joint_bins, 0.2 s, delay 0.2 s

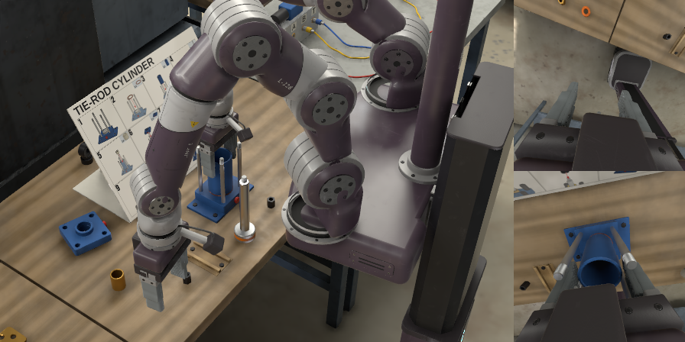R joints -12 48 27 93 0 12 21, 422 -110 117, 0 0 -100, -15 -99 0, 70. L joints 46 7 25 125 1 23 -46, 252 381 300, 0 -1 -100, 1 -100 1, 66. Torso joints 884. Base. Camera -247 1064 1321, 32 -66 -67, -90 -44 0

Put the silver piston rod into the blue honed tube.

122 106 127 144 127 134 135 136 128 128 128 128 128 128 128 180 128 128 128 128
